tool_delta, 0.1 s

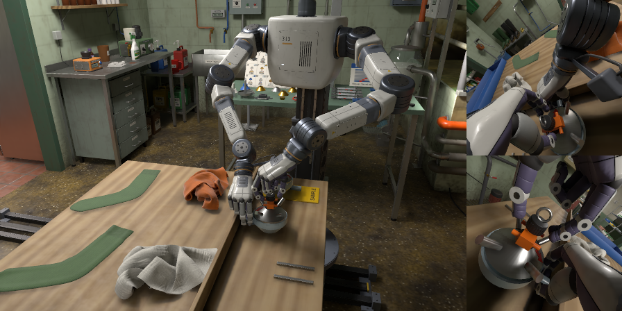R 34 639 929, 2 98 -18, -14 -18 -97, 13, tips 16 32 124, 24 60 125, 6 60 124, -11 43 56, -22 42 51. L 104 544 918, 1 100 -1, 100 -1 9, 39, tips 15 -20 124, 24 -74 125, 7 -74 125, -10 -41 62, -21 -39 57. Base. Camera 662, -1 41 91, 100 2 0

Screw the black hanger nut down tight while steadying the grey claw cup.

R500500500500500500487t501517494i498491497m499494498r500500500l501499500 L501499500501501465499t500501500i500500500m500500500r500500502l500500502 B500500500
